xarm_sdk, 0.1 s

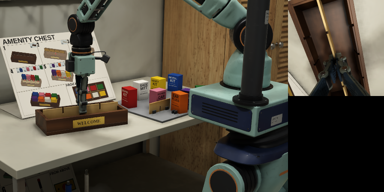R 530 215 920, 1 0 -100, -97 25 -1, 3. Base. Camera -745 1118 1389, 71 -66 -26, -68 -74 2
arm.set_servo_cartesian([530.4, 215.4, 920.3, -179.6, 0.1, -104.6])
arm.set_gripper_position(19)
base.move(0.0, 0.0, 0.0)

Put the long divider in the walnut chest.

arm.set_servo_cartesian([530.4, 215.4, 915.3, -179.6, 0.1, -104.6])
arm.set_gripper_position(2)
